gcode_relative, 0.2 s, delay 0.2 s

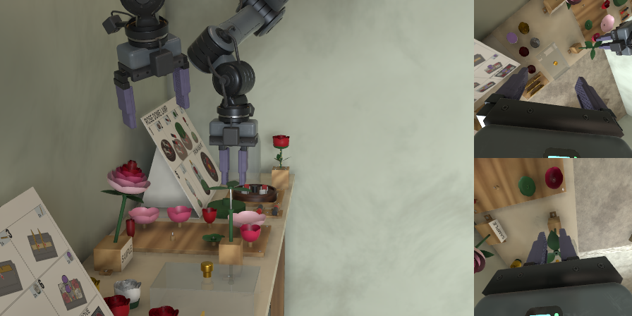R 257 -168 196, 0 0 -100, -100 3 0, 26. L 351 106 382, 0 -32 -95, -72 -66 23, 94. Base. Camera 65 1270 565, 12 -97 -22, -99 -13 0

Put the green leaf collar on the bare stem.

T1 G91 G1 X0.0 Y-0.1 Z-18.5 A0.0 B0.0 C0.0 S21.6
